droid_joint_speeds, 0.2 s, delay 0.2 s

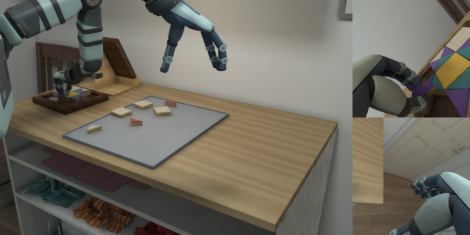R joints 157 46 55 109 72 -16 -31, 480 -251 337, 0 0 -100, 100 0 0, 81, tips 13 -10 103, 18 89 104, 3 90 105, -11 90 102. L joints 118 8 -22 121 45 -13 100, 239 531 64, -24 36 -90, 51 -74 -43, 17, tips 13 -24 104, 20 -53 105, 5 -55 105, -8 -35 50. Torso joints 686. Base. Camera 267 -853 499, 27 88 -38, 96 -29 0

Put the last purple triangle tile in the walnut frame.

[0.00, 0.00, 0.00, 0.00, 0.00, 0.00, 0.00, 0.00, 0.000, 0.000, 0.000, 0.000, 0.000, 0.000, 0.000, 0.000, 0.000, 0.000, 0.000, 0.000, 0.00, -0.01, 0.01, 0.01, 0.00, 0.00, 0.02, 0.97, 0.000, 0.000, 0.000, 0.000, 0.000, 0.000, 0.000, 0.000, 0.000, 0.000, 0.000, 0.000, 0.000, 0.000, 0.000, 0.00]
